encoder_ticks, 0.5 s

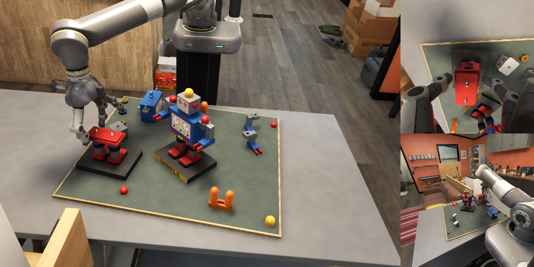R joints 0 68 -59 59 29 96 115, 711 -287 143, 2 7 -100, -97 24 0, 67, tips 0 -46 176, 30 122 160, 0 44 178, -30 121 160. Torso joints 788. Base. Camera 1499 43 752, -80 -1 -60, -4 100 5
2051,2820,1378,2717,2375,3142,3357,67,0,-46,176,30,122,160,0,44,178,-30,121,160,788,0,0,2048

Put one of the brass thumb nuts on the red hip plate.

2051,2819,1378,2717,2375,3142,3356,130,0,-83,179,30,125,157,0,81,180,-30,124,157,788,0,0,2048
